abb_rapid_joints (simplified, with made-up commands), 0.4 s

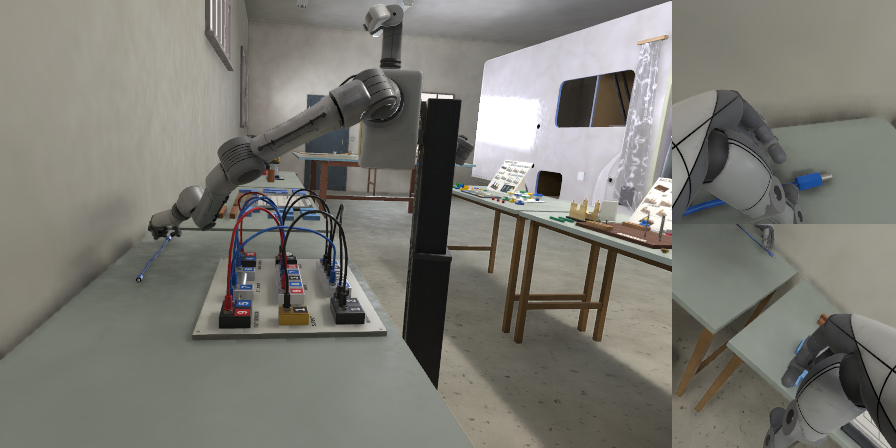R joints -57 36 76 108 -73 97 115, 66 -591 303, 0 0 -100, 91 42 0, 12, tips 16 31 122, 18 71 124, 7 47 80, -11 43 71. L joints 58 24 -93 59 5 -25 144, 792 11 23, 20 -58 -79, -95 -33 0, 12, tips 16 -30 122, 18 -71 124, 7 -47 80, -11 -43 71. Torso joints 861. Base. Camera 26 1437 400, 11 -97 -20, -99 -13 5
T_ROB_R: MoveAbsJ [-57.4,35.8,76.4,108.1,-73.2,97.1,115.0], v10, fine, tool0;
T_ROB_R: g_MoveTo 12.0;
T_ROB_R: Set_thumb [16.4,30.7,122.4];
T_ROB_R: Set_index [18.1,71.1,123.8];
T_ROB_R: Set_middle [6.6,46.6,80.0];
T_ROB_R: Set_ring [-11.1,43.3,71.2];
T_ROB_L: MoveAbsJ [58.5,24.4,-92.9,58.6,4.6,-25.0,143.8], v10, fine, tool0;
T_ROB_L: g_MoveTo 12.3;
T_ROB_L: Set_thumb [16.4,-30.5,122.1];
T_ROB_L: Set_index [17.7,-71.1,123.7];
T_ROB_L: Set_middle [6.8,-47.0,79.9];
T_ROB_L: Set_ring [-10.8,-43.1,71.2];
Set_torso [861.1];
Set_base [0.0,0.0,0.0];

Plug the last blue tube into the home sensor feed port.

T_ROB_R: g_MoveTo 11.8;
T_ROB_R: Set_thumb [16.9,30.1,122.6];
T_ROB_R: Set_index [17.8,71.6,123.3];
T_ROB_R: Set_middle [6.5,46.7,80.2];
T_ROB_R: Set_ring [-11.1,43.1,70.4];
T_ROB_L: MoveAbsJ [57.4,23.2,-92.1,56.2,3.5,-23.9,143.7], v30, fine, tool0;
T_ROB_L: g_MoveTo 12.6;
T_ROB_L: Set_thumb [16.9,-30.3,121.8];
T_ROB_L: Set_index [17.5,-71.4,123.5];
T_ROB_L: Set_middle [6.8,-47.1,80.2];
T_ROB_L: Set_ring [-10.8,-43.5,70.6];
Set_base [0.0,-0.1,0.0];
